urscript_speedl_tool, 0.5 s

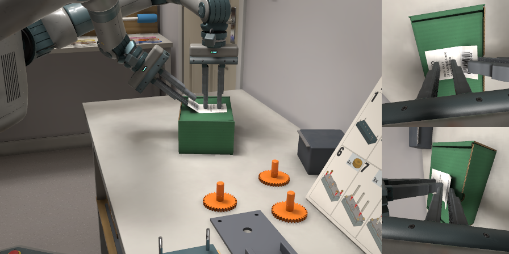R -2 382 1207, 79 61 -2, -61 79 1, 13. L 63 394 1207, 0 100 0, -100 0 2, 26. Base. Camera 501, 0 36 93, 100 -1 0

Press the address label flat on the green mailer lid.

speedl(in_tool([0.000, -0.014, -0.144, 0.00, 0.00, 0.00]), a=5) # right
rq_move(229) # right
speedl(in_tool([0.000, 0.062, -0.031, 0.00, 0.00, 0.00]), a=5) # left
rq_move(202) # left
set_base([0.000, 0.000, 0.000])
